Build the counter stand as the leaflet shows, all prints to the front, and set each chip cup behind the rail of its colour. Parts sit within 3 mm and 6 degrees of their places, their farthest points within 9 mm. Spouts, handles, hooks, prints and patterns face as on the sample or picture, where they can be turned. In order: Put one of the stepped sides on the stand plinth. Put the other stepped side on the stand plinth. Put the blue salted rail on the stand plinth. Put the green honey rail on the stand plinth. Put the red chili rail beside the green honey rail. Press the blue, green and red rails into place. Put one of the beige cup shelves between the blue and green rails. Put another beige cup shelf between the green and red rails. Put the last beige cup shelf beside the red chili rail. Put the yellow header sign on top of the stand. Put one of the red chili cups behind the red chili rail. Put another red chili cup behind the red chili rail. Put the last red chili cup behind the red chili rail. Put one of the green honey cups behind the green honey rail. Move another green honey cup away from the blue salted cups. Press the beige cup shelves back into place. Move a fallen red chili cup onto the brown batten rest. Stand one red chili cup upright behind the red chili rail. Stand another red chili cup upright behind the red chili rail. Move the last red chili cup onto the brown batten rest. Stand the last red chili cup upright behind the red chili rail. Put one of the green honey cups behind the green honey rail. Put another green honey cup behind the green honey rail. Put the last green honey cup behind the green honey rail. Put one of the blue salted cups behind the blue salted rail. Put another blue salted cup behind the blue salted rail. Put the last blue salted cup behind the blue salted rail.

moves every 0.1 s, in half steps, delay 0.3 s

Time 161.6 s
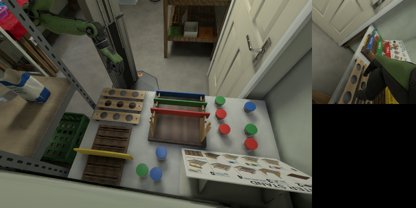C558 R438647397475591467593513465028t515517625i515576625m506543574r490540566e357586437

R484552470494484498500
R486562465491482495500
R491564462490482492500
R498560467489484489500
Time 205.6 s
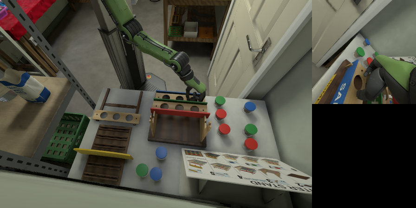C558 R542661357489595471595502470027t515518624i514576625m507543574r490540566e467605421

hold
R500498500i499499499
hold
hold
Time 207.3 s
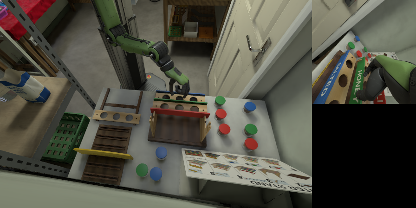C558 R515646355492591459592490462028t515517624i515576625m506543574r490540566e437613428

R397488488488502507500
R410488488489500507500
R434490491492500506500
R456494493
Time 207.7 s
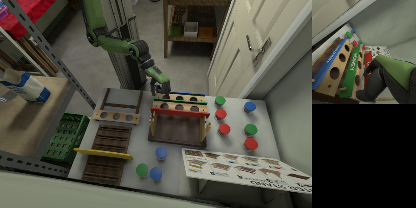C558 R493642353489586450591488460028t515517624i515576625m506543574r490540566e413609426

R480498496
R494500498499500502500
hold
hold
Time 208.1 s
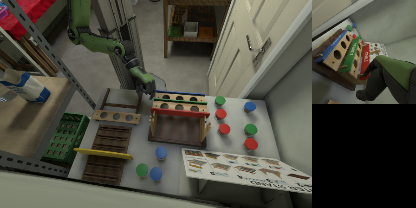C558 R480641351486583446591489460028t515517624i515576625m506543574r490540566e401604423

R498500499 B500500505
B500500518
B500500531
R504500499 B500500533
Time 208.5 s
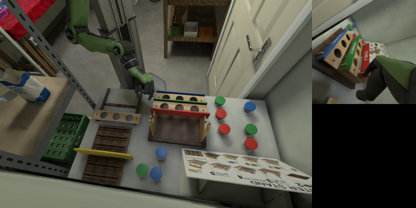C558 R480641351486583446591490460028t515517624i515576625m506543574r490540566e401604423

B500500520
R500500500
hold
hold
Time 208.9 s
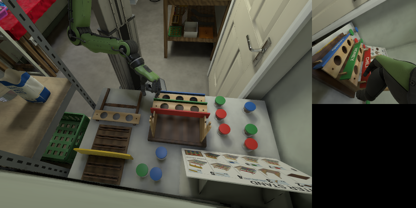C558 R490641354490583445594490468028t515517624i515576625m506543574r490540566e407604419

hold
hold
R492506499499498502500
R475514497499498504500
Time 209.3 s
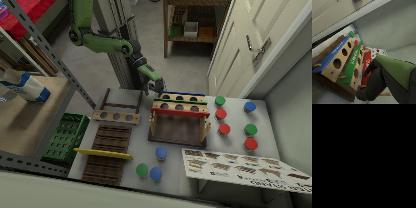C558 R490641354490583445594490468028t515517624i515576625m506543574r490540566e406604419

R455526494498496506500
R440536490495492507500
R426546487496490509500
R418552484498490510500
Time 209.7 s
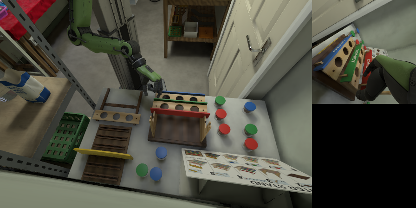C558 R487642353489582444595491469028t515517624i515576625m506543574r490540566e402601418

R413554482498490510500
R414554480499490508500
R416554478499490508500
R418554479500492506500
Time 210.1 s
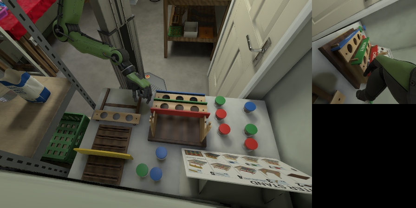C558 R472652350488580442597497475028t515517624i515576625m506543574r490540566e390592415

R426552480501494503500
R438546483500494500500
R461534489499496497500
R481522495
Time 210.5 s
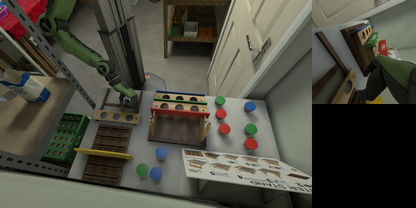C558 R454663346488580441598502482028t515517624i515576625m506543574r490540566e384586413

R494510498
hold
hold
hold
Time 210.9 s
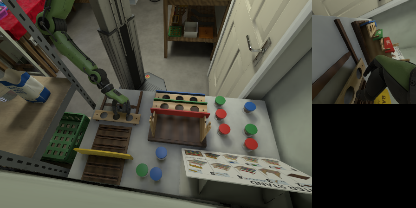C558 R447670344491580440599500484028t515517624i515576625m506543574r490540566e384586413

R502506501
R501514503498498499500
R501522503497498501500
R501526503497500501500
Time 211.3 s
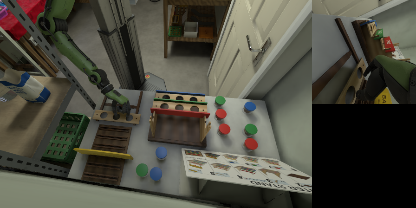C558 R447670344490579440599500484028t515517624i515576625m506543574r490540566e384587414

R502524501497500501500
R502518501
R500508500
R500502500500500500500
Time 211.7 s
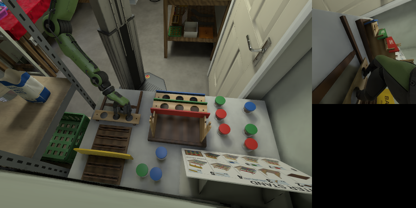C558 R447675344490578438599500485028t515517624i515576625m506543574r490540566e388591416

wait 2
Rt500504500i500497500
Rt500505500i500496500
Ri500496500
Rt500504500i500496500
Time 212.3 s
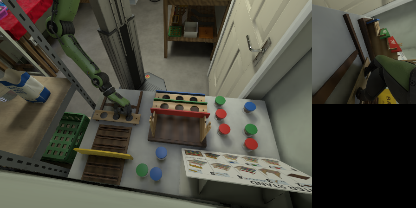C558 R447676344490578438599500485028t515517624i515576625m506543574r490540566e388592417

Rt500504500
Rt500504500i500496500
Rt500504500
Rt500504500i500496500
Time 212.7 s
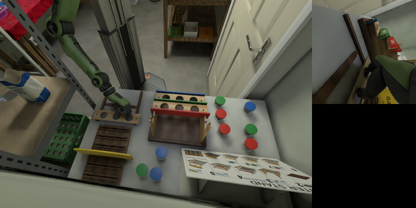C558 R447676344490578438599500485020t515523624i515571625m507543574r490540566e388592417

Rt499500500i500501500
Rt500504499i501495499
Rt501509498i502490498m500500497r500500497
Rt501512497i501488497
Rm500500497r500500497
Rt501513497i501488497m500500497r500500497
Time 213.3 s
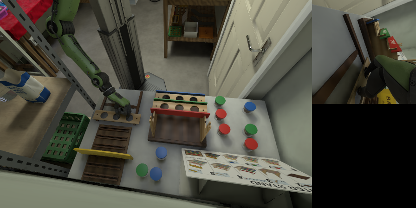C558 R447676344490578438599500485015t515526624i515568625m507543574r490540566e388592417

Rm500500497
Rm500500497r500500497
Rm500500497r500501497
Rr500498499
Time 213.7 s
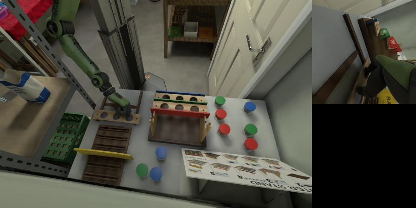C558 R447676344490578438599500485014t515527624i515567625m507543568r490540560e388592417

Rr500498499
Rm500500499r500498500
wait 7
R500490500
R500480500
R504470501502498501500
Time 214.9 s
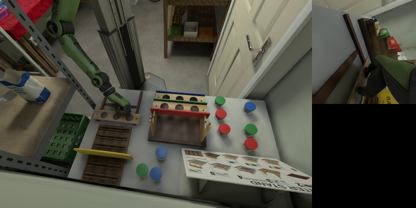C558 R447676344490578438599500485014t515527624i515567625m507543565r490538558e388592417

R507462505500496504500
R517448513502494507500
R526436521499492508500
R537430527499490508500
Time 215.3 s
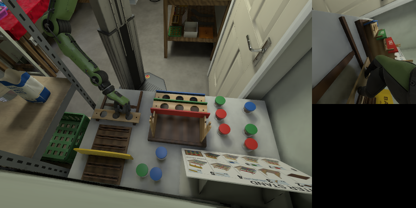C558 R448671344490578438599502486014t515527624i515567625m507543565r490538558e385588414

R546430531498490506500
R557432530497494503500
R564438529494496498500
R572446525494498493500
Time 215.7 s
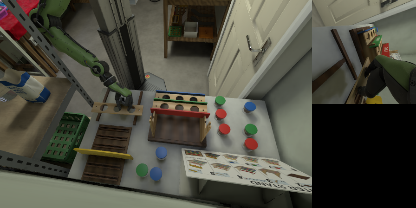C558 R455657349490577437599507493014t515527624i515567625m507543565r490538558e380579409

R576454521494502489500
R581460518494504487500
R583466519494504487500
R587470518496504488500
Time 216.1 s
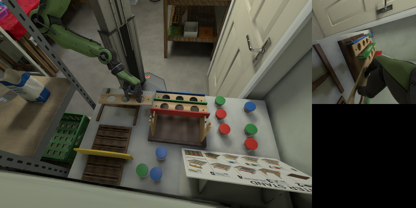C558 R469645354494575434600503493014t515527624i515567625m507543565r490538558e383584411

R587472518498504489500
R587472518498502489500
R585474518500500489500
R583478519502500490500
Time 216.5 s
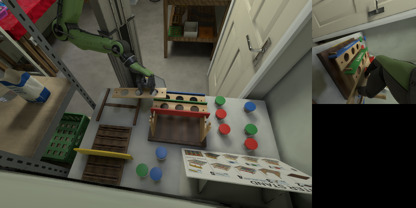C558 R487639358498574432599494490014t515527624i515567625m507543565r490538558e397599421

R576480519503500493500
R559486514502498494500
R537490510501498496500
R517496506
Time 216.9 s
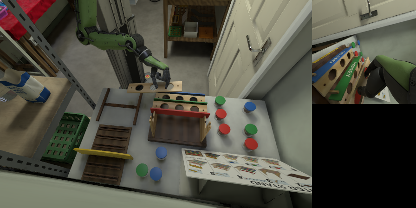C558 R504634361503574433599487490014t515527624i515567625m507543565r490538558e415610428

R506498502
hold
hold
hold
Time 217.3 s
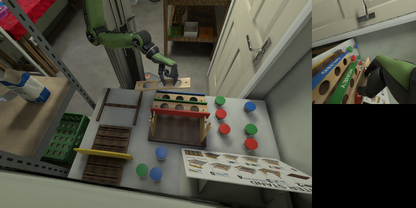C558 R510633363504574433598486490014t515527624i515567625m507543565r490538558e421612430

B500500496
B502500485
B504500469
R498500499 B507500452
B508500440
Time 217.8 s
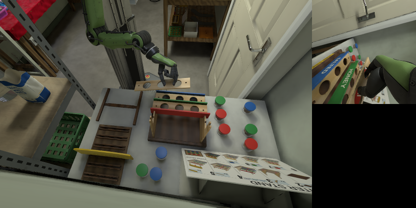C558 R508633362503574433598486489014t515527624i515567625m507543565r490538558e420612431

R498500499 B509499431
R498500500 B509499427
R498498502500500500500 B509499429
B509499435
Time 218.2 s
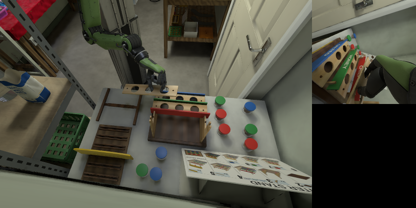C558 R489633352493574433595486473014t515527624i515567625m507543565r490538558e413612434

B508500444
B506500456
R502500498 B503500473
B501500489
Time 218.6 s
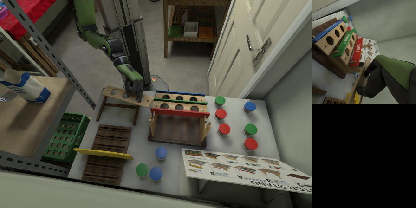C558 R464633345480574436588485455014t515527624i515567625m507543565r490538558e405612440

R504498500
hold
R502500500
hold
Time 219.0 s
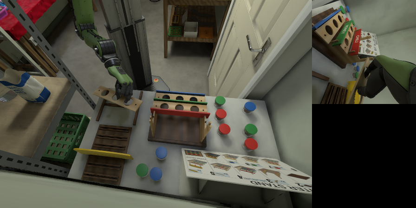C558 R457633344477574437586485451014t515527624i515567625m507543565r490538558e404612442

hold
hold
E510500
E535499
E566498
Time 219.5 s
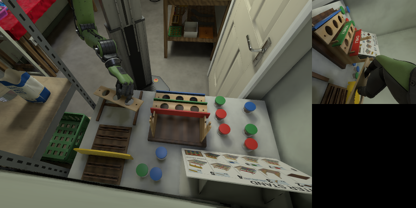C558 R458633344477574437586485451014t515527624i515567625m507543565r490538558e404612442

E588498
E590498
E569498
hold
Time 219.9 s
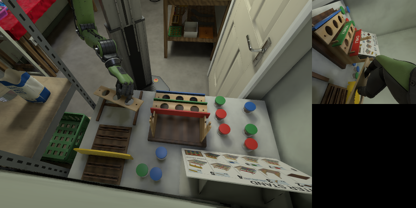C558 R458633344477574437586486451014t515527624i515567625m507543565r490538558e404612442

hold
hold
hold
hold
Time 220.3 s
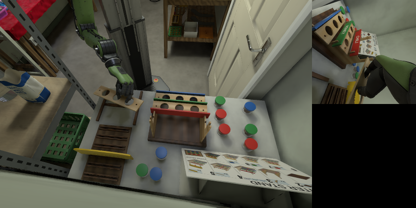C558 R458633344477574437586486451014t515527624i515567625m507543565r490538558e404612442

hold
R503500499
R514500497500498500500
R531500493502496501500
R557502487503494503500
R579504481503490503500
